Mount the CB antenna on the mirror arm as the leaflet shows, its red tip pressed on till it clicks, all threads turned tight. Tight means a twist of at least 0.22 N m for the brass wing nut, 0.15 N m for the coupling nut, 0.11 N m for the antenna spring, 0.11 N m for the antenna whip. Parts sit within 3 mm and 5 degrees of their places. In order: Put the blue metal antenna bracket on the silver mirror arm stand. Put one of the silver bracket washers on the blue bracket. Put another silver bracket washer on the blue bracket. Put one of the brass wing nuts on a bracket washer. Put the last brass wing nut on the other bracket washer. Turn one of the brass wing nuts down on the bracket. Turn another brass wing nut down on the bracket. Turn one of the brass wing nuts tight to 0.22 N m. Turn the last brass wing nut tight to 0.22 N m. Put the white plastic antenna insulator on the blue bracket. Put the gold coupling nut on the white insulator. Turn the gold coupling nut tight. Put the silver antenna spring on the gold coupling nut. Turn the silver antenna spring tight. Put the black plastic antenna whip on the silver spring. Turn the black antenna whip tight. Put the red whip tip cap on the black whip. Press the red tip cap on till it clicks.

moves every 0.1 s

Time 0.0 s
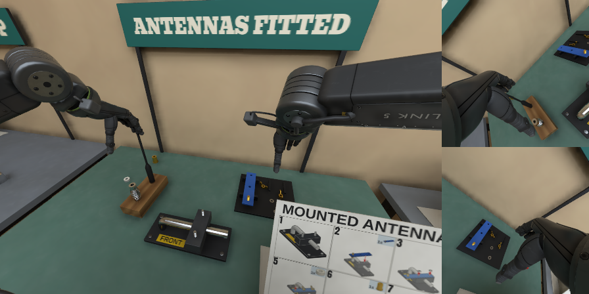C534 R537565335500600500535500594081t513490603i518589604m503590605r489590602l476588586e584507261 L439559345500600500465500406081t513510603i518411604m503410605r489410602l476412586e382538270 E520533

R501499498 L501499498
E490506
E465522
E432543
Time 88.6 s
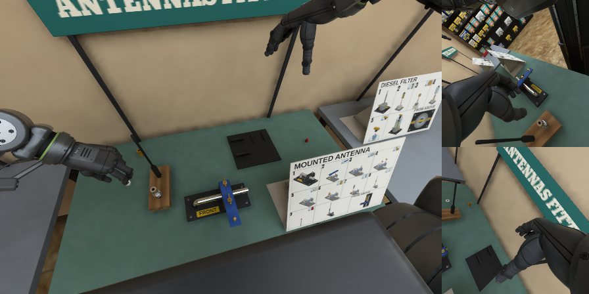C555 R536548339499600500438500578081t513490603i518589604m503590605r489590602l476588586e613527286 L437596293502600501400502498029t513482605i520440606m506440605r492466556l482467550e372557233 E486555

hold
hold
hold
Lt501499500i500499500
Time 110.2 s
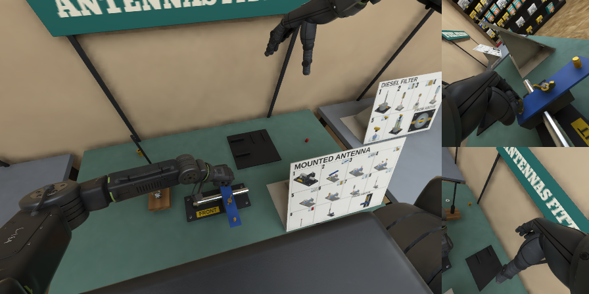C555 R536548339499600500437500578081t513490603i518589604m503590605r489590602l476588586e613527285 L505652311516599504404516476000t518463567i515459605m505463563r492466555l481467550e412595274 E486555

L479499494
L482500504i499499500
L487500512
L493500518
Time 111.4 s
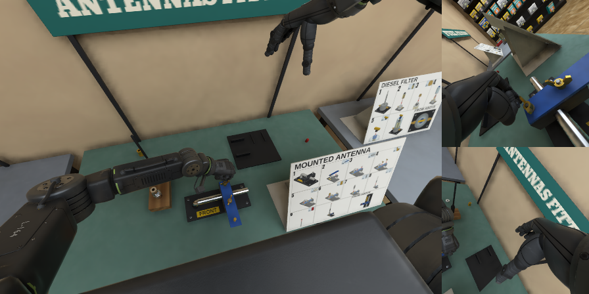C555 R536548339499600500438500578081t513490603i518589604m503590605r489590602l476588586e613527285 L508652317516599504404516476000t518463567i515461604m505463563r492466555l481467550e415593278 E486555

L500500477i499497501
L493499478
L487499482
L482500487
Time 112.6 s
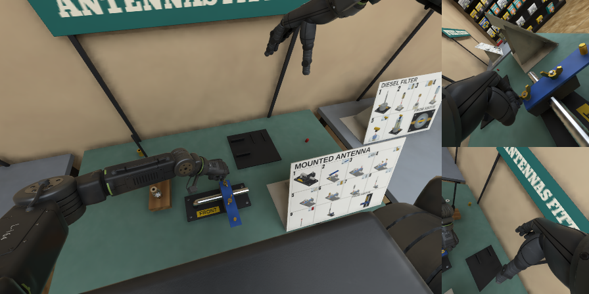C555 R536548339499600500438500578081t513490603i518589604m503590605r489590602l476588586e613527285 L502652318516599503404516476000t518463567i515464603m505463563r492466555l481467550e411592276 E486555

L516499505i499499500
L512499498
L506499495i499498501
Li499497501
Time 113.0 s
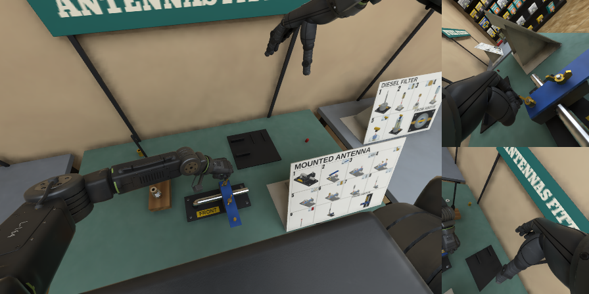C555 R536548339499600500438500578081t513490603i518589604m503590605r489590602l476588586e613527285 L506652319516599504404516476000t518463568i515464603m505463563r492466555l481467550e414592278 E486555

Li499496501
hold
Li499496501
Li499495502
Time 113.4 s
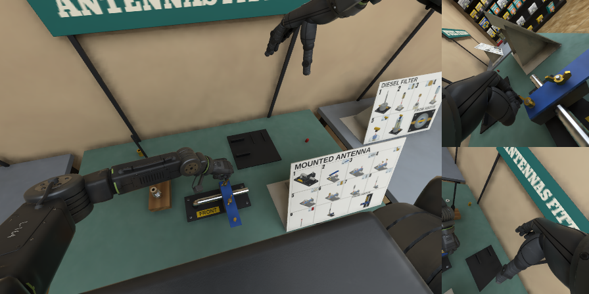C555 R536548339499600500438500578081t513490603i518589604m503590605r489590602l476588586e613527285 L506652318516599504404516476000t518463568i515463604m505463563r492466555l481467550e415593277 E486555

L501499496
L505499489i499494502e500500500
L508500480i498494502e499502498
L504500476
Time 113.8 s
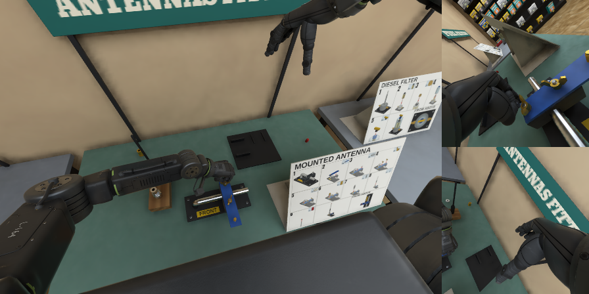C555 R536548339499600500438500578081t513490603i518589604m503590605r489590602l476588586e613527285 L508652315516599504404516476000t518463567i514457605m505463563r492466555l481467550e414593277 E486555

L496500476
L487500482
L482500488
L481500497i500501500
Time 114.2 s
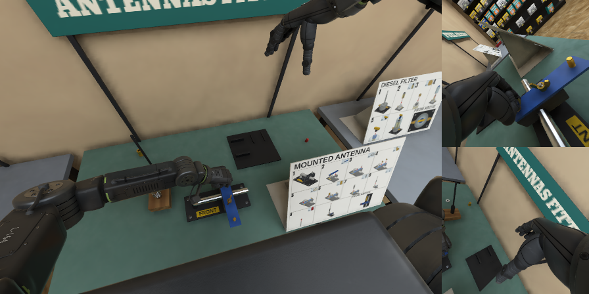C555 R536548339499600500437500578081t513490603i518589604m503590605r489590602l476588586e613527285 L504652310516599504404516476000t518463567i513453607m505463563r492466555l481467550e410593274 E486555

L482500505
L486500513i500504499
L492500518i500505499
L498500523i500505499
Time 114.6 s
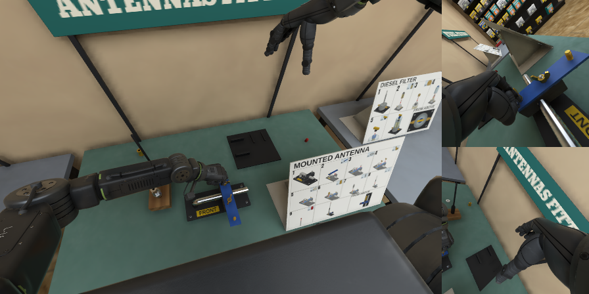C555 R536548339499600500438500578081t513490603i518589604m503590605r489590602l476588586e613527286 L500653314516599503404516477000t518463567i514458605m505463563r492466555l481467550e408591275 E486555

L506500523i500505499
L512499519i500503499
L517498511
L518499501
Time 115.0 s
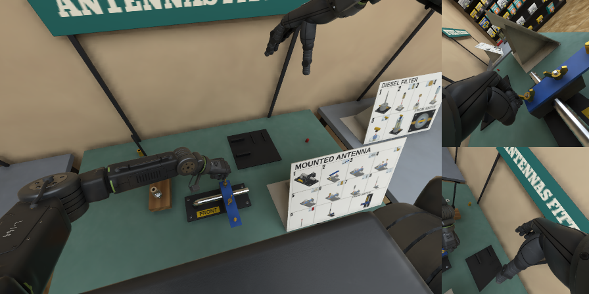C555 R536548339499600499438500578081t513490603i518589604m503590605r489590602l476588586e613527285 L504653319516599503404516476000t518463567i515464603m505463563r492466555l481467550e413591277 E486555

L518499493
L513499486i499497501
L508499481i499497501
L500500478i499497501
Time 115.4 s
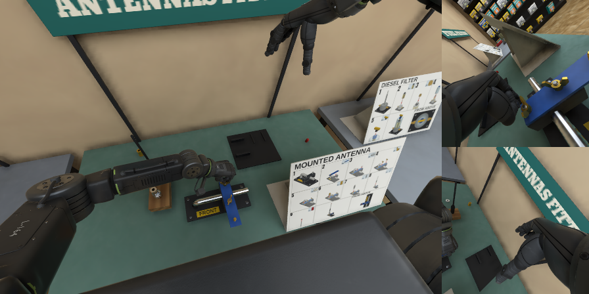C555 R536548339499600500438500578081t513490603i518589604m503590605r489590602l476588586e613527285 L508652315516599504404516476000t518463567i515462604m505463563r492466555l481467550e415592278 E486555

L494500477
L488500480i499497501
L483500485
L481500494
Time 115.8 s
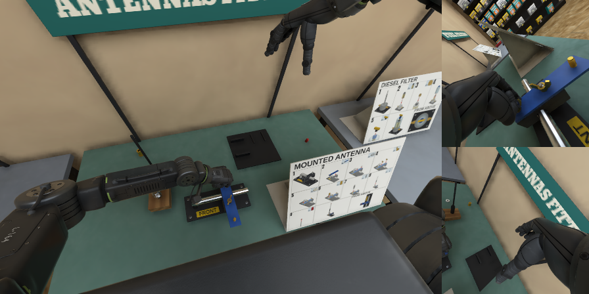C555 R536548339499600500437500578081t513490603i518589604m503590605r489590602l476588586e613527285 L504653310516599504404516476000t518463567i514455606m505463563r492466555l481467550e410593274 E486555

L481500502
L485500511e495489505
L490500517
L497500521i500504499
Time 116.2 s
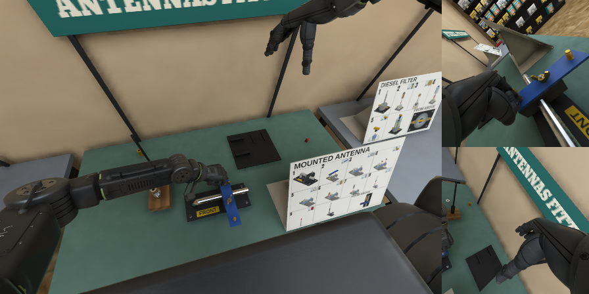C555 R536548339499600500438500578081t513490603i518589604m503590605r489590602l476588586e613527286 L500653314516599503404516477000t518463567i514458605m505463563r492466555l481467550e408591275 E486555

L504499521i501505498
L510499519
L515499513
L518499504i499498501
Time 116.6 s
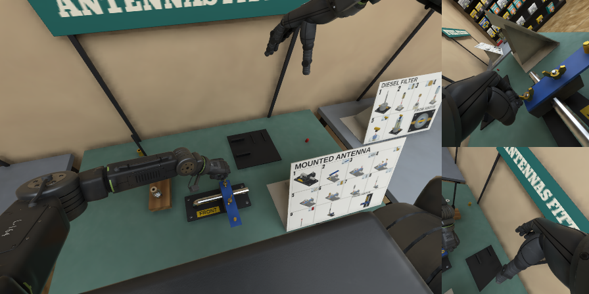C555 R536548339499600500438500578081t513490603i518589604m503590605r489590602l476588586e613527285 L504653319516599503404516476000t518463567i516466602m505463563r492466555l481467550e413590278 E486555

L518499496i499496502
L515500488i499495502
L511500482i499495502
L504500479i499494502
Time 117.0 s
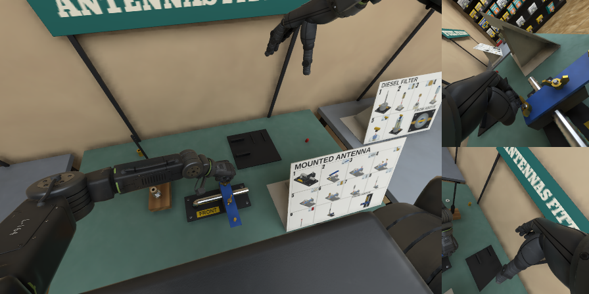C555 R536548339499600500438500578081t513490603i518589604m503590605r489590602l476588586e613527285 L508653316516599504404516476000t518463567i515463603m505463563r492466555l481467550e415592278 E486555

L499499479i499495502
L496499483i499497501
L495499488i499499500
L491500491i500502500
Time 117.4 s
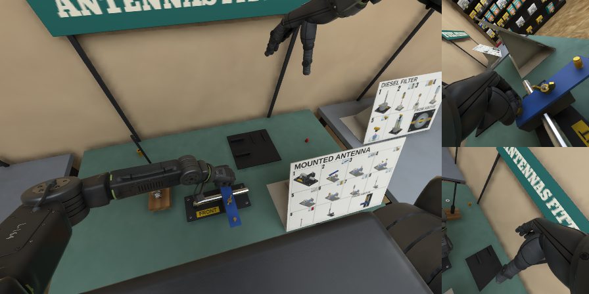C555 R536548339499600500437500578081t513490603i518589604m503590605r489590602l476588586e613527285 L507653311516599504404516476000t518463567i514456606m505463563r492466555l481467550e413593276 E486555

L487500492i500504499
L484500493i500503499
L482499496i500505499
L481500501
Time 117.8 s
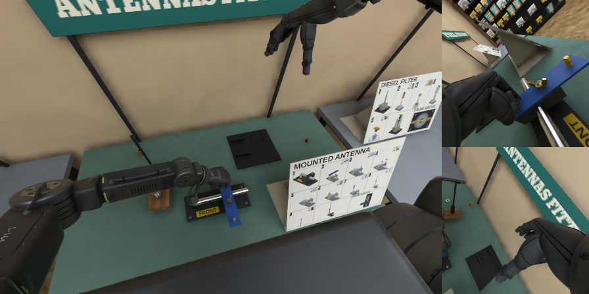C555 R536548339499600500438500578081t513490603i518589604m503590605r489590602l476588586e612527285 L503653310516599504404516476000t518463567i513452607m505463563r492466555l481467550e409592274 E486555

L481500505i500504499
L484500506i501508498
Li502512497
Li502515496
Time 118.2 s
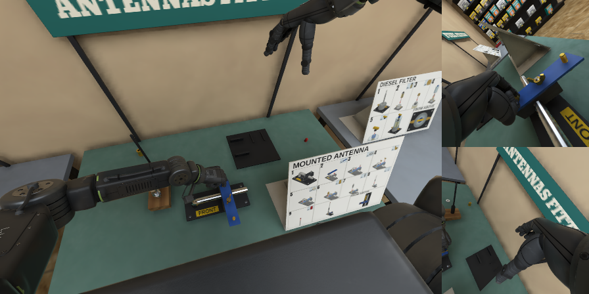C555 R535548340499600500438500578081t513490603i518589604m503590605r489590602l476588586e611527287 L499653311516599503404516477000t518463567i514445608m505463563r492466555l481467550e406591275 E486555

Li501518495
Li501520495
Li501521494
L499499504i502522494
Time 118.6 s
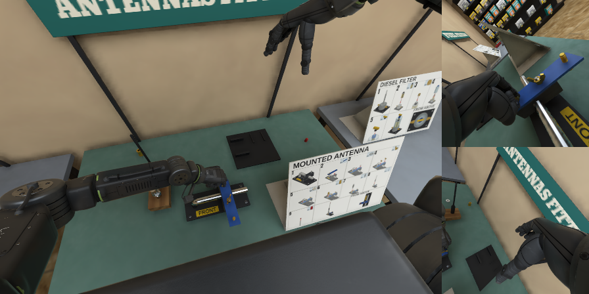C555 R535548340499600500438500578081t513490603i518589604m503590605r489590602l476588586e611527287 L499653311516599503404516477000t518463567i513446608m505463563r492466555l481467550e406591275 E486555

L508499502i502523493
L513496501i503523493
L512492500i504521493
L509487498i504519492
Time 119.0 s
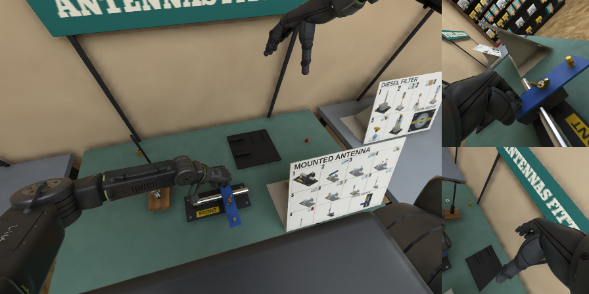C555 R535548339499600499438500578081t513490603i518589604m503590605r489590602l476588586e612527285 L504652310516599503404516477000t518463567i515462604m505463563r492466555l481467550e409592275 E486555

L505483497i504515493e501494505
L502485497i503514493
L501490498i501505497
Li499498501
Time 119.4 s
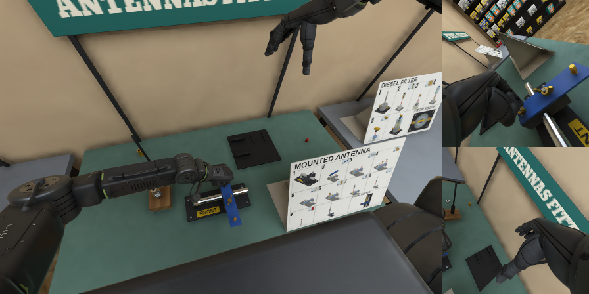C555 R536548339499600500437500578081t513490603i518589604m503590605r489590602l476588586e613527286 L505648310516599504404516476000t518464568i516469601m505463563r492466555l481467550e410590276 E486555

L500498499i499495502
Li499494503
hold
L500499499
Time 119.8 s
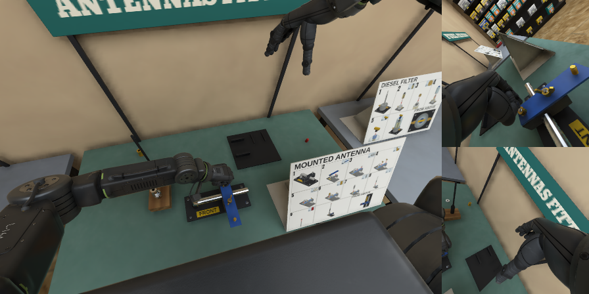C555 R536548339499600500438500578081t513490603i518589604m503590605r489590602l476588586e613527285 L505648310516599504404516476000t518463567i515462604m505463563r492466555l481467550e410590276 E486555

L504500503i500498501
L508502508500500501500
L507506508
L504511505i499499500
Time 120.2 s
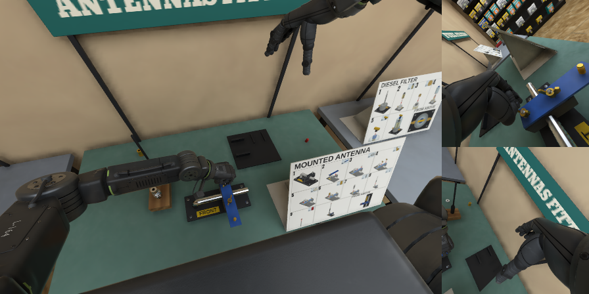C555 R536548339499600500438500578081t513490603i518589604m503590605r489590602l476588586e613527285 L507649313515599503404515476000t518463567i515461604m505463563r492466555l481467550e412590278 E486555

L501514501
L499514499
L499510498
L499505497
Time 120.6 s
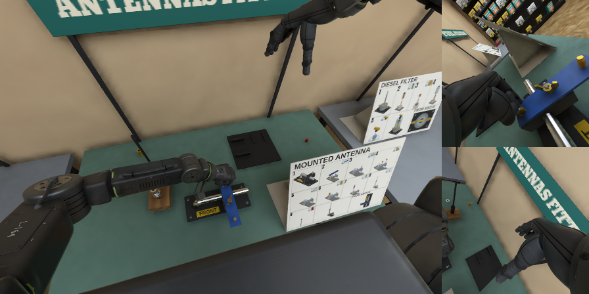C555 R536548339499600500438500578081t513490603i518589604m503590605r489590602l476588586e613527285 L508653313515599503404515476000t518463567i515462604m505463563r492466555l481467550e414592277 E486555

L495501494
L491499491
L487498491
L485499494
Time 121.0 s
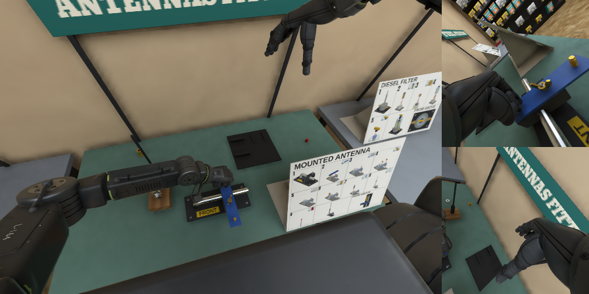C555 R536548339499600500438500578081t513490603i518589604m503590605r489590602l476588586e613527285 L505653311515599504404515476000t518463567i515462604m505463563r492466555l481467550e411592276 E486555

L482499499
L480499504i500499500
L482500505i500501500
Li501505499
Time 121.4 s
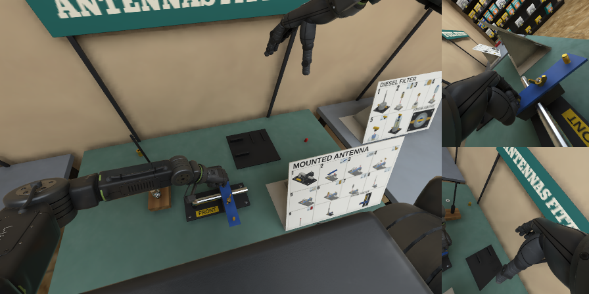C555 R536548339499600500438500578081t513490603i518589604m503590605r489590602l476588586e611527286 L500653311515599503404515477000t518463567i514451607m505463563r492466555l481467550e407591275 E486555

Li500506498
hold
Li500511497
Li501515496
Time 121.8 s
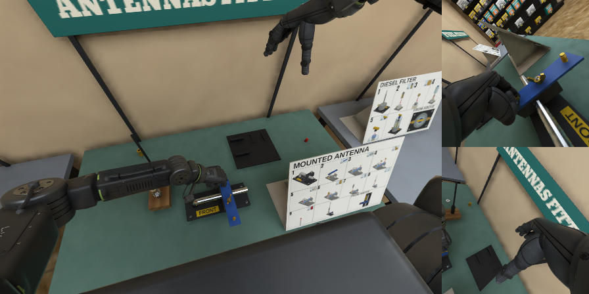C555 R535548340499600500438500578081t513490603i518589604m503590605r489590602l476588586e612527287 L500653311515599503404516477000t518463567i514446608m505463563r492466555l481467550e407590275 E486555

L500500504i501518495
L508499502
L513496499i501518495
L513492498i501516495
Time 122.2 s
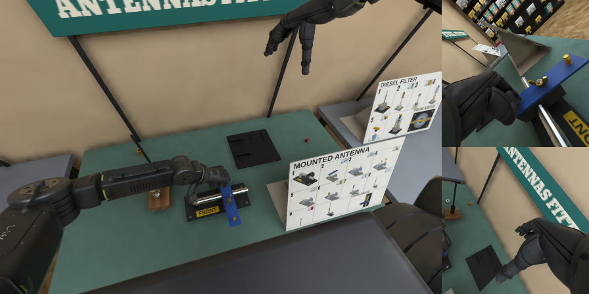C555 R536548339499600500438500578081t513490603i518589604m503590605r489590602l476588586e612527286 L503652311515599503404515477000t518463567i515458605m505463563r492466555l481467550e409591275 E486555

L509488497i501512495
L505484496i502511495
L506485490
L511491478i500501500
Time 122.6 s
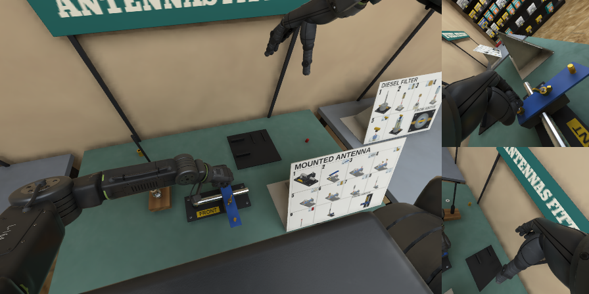C555 R536548339499600500437500578081t513490603i518589604m503590605r489590602l476588586e613527285 L506648309515599504404515476000t518463567i516469601m505463563r492466555l481467550e410591276 E486555

L516497467i499496502
L518500460i499496502
L516500465i500498501
L510501477
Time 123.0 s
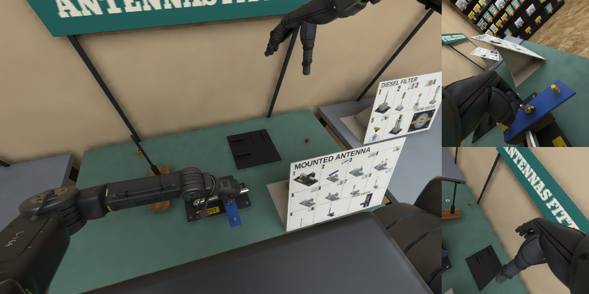C555 R536548339499600500438500578081t513490603i518589604m503590605r489590602l476588586e613527285 L511648298515599504404515476000t518463567i515463604m505463563r492466555l481467550e411597272 E486555

L504504489i500498501
L500508496
L499511499i499498501
L499513499
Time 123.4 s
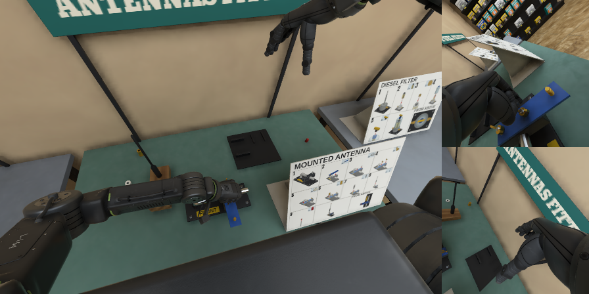C555 R536548339499600500438500578081t513490603i518589604m503590605r489590602l476588586e613527285 L512651297515599504404515476000t518463567i515461604m505463563r492466555l481467550e412599271 E486555

L500512499
L500508498
L497503496
L493500492
